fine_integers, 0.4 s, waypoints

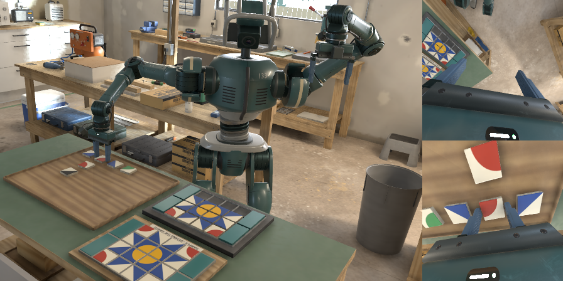R 97 -565 25, 0 0 -100, -55 -83 0, 51. L 349 242 458, 1 0 -100, 0 100 0, 110. Base. Camera 1681 -238 750, -93 7 -37, 5 100 7
9680,-56504,2459,30049,-9087,21,5110,34911,24177,45793,-10,31279,20,11000,0,0,0

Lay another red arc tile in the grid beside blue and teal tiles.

9786,-56329,3153,30046,-9093,18,4243,34928,24150,45776,-10,31280,21,11000,2,-2,-1
